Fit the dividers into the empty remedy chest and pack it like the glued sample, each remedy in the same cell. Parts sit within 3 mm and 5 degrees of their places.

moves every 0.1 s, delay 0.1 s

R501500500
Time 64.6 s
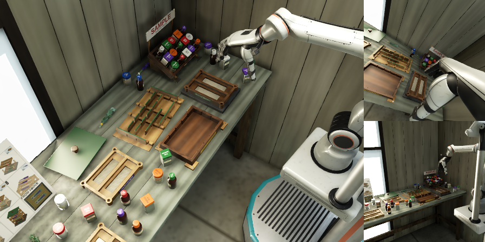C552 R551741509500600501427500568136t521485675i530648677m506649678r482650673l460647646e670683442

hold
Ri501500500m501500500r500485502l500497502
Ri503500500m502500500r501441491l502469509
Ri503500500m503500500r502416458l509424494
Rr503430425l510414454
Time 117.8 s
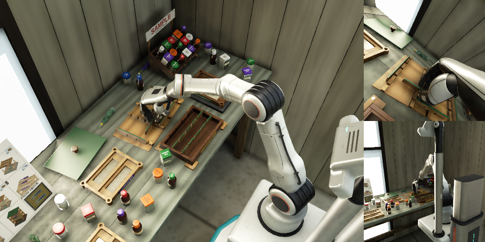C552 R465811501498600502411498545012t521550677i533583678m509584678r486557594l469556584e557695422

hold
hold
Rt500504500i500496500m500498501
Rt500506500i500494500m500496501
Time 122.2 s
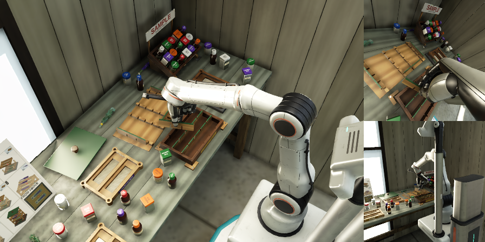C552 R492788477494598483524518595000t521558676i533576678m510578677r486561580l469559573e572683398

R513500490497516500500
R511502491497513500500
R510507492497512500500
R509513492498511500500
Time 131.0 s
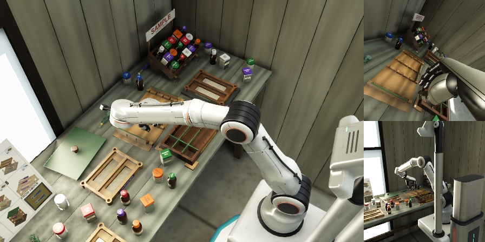C552 R461792477505600507551491586013t521549677i534584678m509584678r486557593l469555584e538700405

R462517509500496501500
R473525507
R484527504
R493523502500499502500
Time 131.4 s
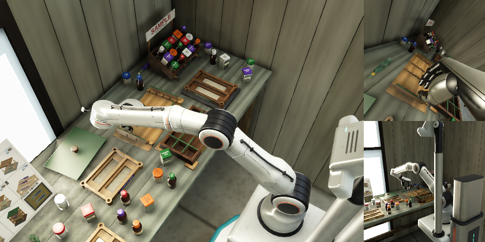C552 R444799480505600507547492588013t521549677i534584678m509584678r486557593l469555584e524714409

R498516501
R501507500
hold
hold
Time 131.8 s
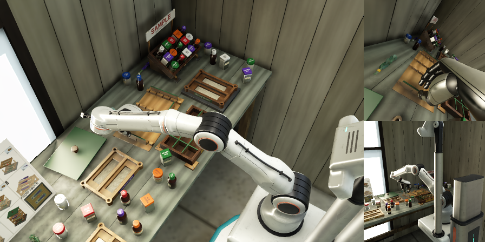C552 R441806481504600507547492588013t521549677i534584678m509584678r486557593l469555584e522717410

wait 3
R501499501
R502499501
hold
hold
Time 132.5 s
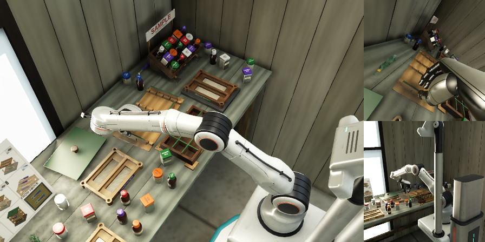C552 R442806481504600507547492588013t521549677i534584678m509584678r486557593l469555584e522717410

hold
R500501500
R500504500
R500508499
R501511499
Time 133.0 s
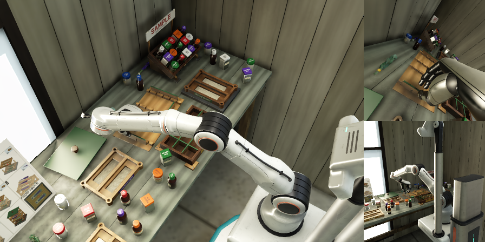C552 R441807481504600507547492588013t521549677i534584678m509584678r486557593l469555584e522717410

R501509500
R501505501
R501502500
hold
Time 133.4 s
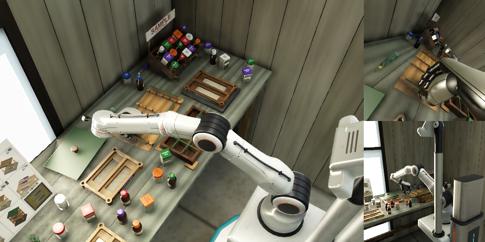C552 R441811481504600507547492588013t521549677i534584678m509584678r486557593l469555584e521718410

hold
Rt500503500i500498500m500497500
Rt500505500i500496500m500495500
Rt500505500
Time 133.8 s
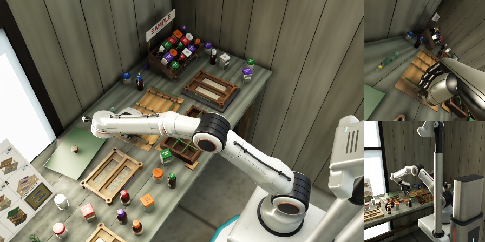C552 R441812481504600507547492588010t521551677i534583678m509582678r486557593l469555584e521719410

Rt500505500i500496500m500495500
Rt500504500i500496500m500495500
Rt499500500i500496500m499498500
Ri500496500m499500499
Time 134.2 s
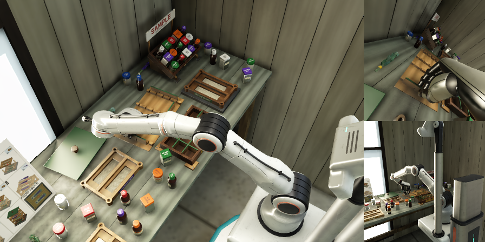C552 R441812481504600507547492588001t521555677i534578678m510577679r486557593l469555584e521719410

Rt500507498i499498499m499496498
Rt502520493i498494497m500491496r500501497l501501498
Rt504531488i497489495m499486494r500500496l501501496
R502498501t504533486i497486494m499484492r500500496
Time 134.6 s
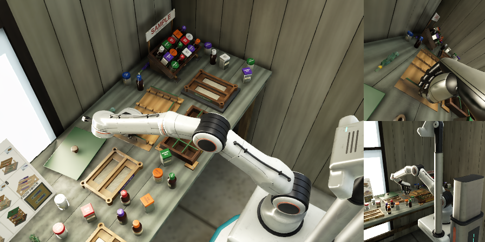C552 R441812481504600507547492588000t521556676i533577677m509576678r486557592l470556583e521719410

R502494501r500500496l501501496
R501488500r500500496l501501497
R501480500r499501496l501501497
R501475500t504531487m497484492r499501496l500501497
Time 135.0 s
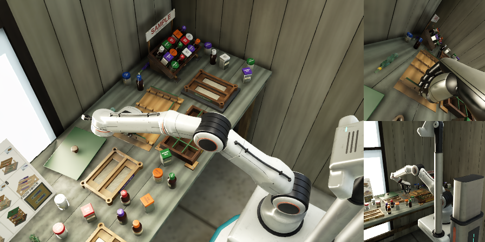C552 R441808481504600507547492588000t521557676i533576677m510576678r486557587l470557578e521718410

R501478500
R501486500r500501496l500501497
R501494500
Rr500501497l500501497
